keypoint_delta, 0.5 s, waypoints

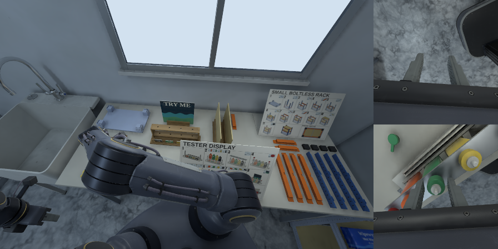R -339 664 282, 0 100 0, 77 0 -64, 40. L -500 616 53, 0 100 0, 100 0 -9, 42. Base. Head -25 52. Camera 799, 0 79 61, 100 0 0

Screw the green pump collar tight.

R500500500494500434507500567 B500500500 E501500
